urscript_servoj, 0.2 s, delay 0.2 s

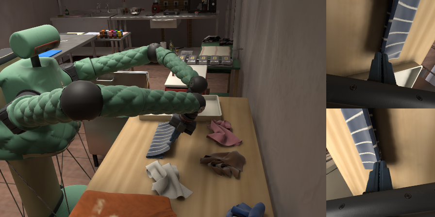R joints -61 146 52 98 136 -85 -39, 721 -169 77, -47 5 -88, 88 -9 -47, 1. L joints 99 26 -99 90 -59 99 -32, 740 29 78, -46 4 -88, -88 8 47, 1. Torso joints 506. Base. Camera 799 -1164 746, -10 88 -46, 99 9 -4
servoj([-1.0614, 2.5461, 0.9099, 1.7065, 2.3653, -1.4755, -0.6727]) # right
rq_move(254) # right
servoj([1.7343, 0.4555, -1.7353, 1.5731, -1.0231, 1.7354, -0.5521]) # left
rq_move(252) # left
set_torso([0.506])
set_base([0.000, 0.000, 0.0000])

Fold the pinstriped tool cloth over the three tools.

servoj([-1.0733, 2.5529, 0.9026, 1.6943, 2.3381, -1.4515, -0.6781]) # right
rq_move(255) # right
servoj([1.7111, 0.4327, -1.7406, 1.5177, -1.0101, 1.7648, -0.5861]) # left
rq_move(253) # left
set_base([0.000, 0.000, 0.0001])
